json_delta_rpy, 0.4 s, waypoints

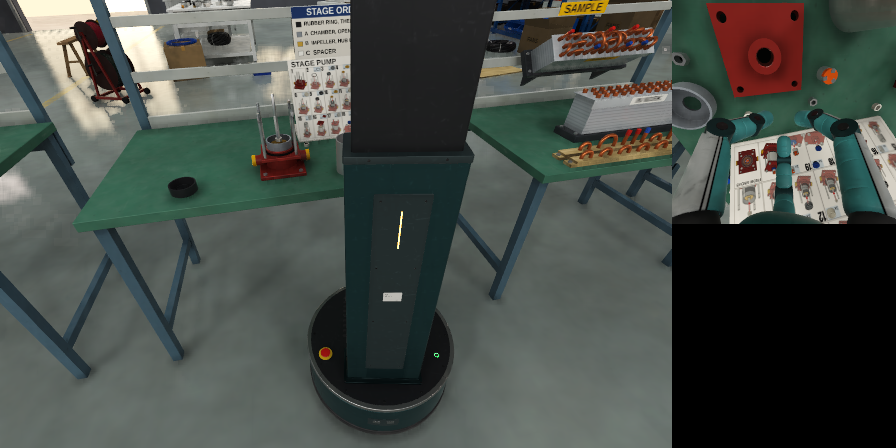R 456 -14 902, 3 20 -98, 35 92 19, 30, tips 0 -24 153, 20 12 153, -20 12 153. Base. Camera -720 102 1328, 79 5 -62, 3 -100 -3

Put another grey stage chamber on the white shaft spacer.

{"arm": {"position": {"x": 3.8, "y": -109.9, "z": -30.0}, "rotation": {"roll": 1.1, "pitch": -3.2, "yaw": -36.1}, "index": {"index_x": 0.4, "index_y": -0.5, "index_z": 0.0}, "middle": {"middle_x": -0.4, "middle_y": -0.5, "middle_z": 0.0}}, "base": {"forward": 0.1, "left": 0.0, "turn_left": 0.0}}
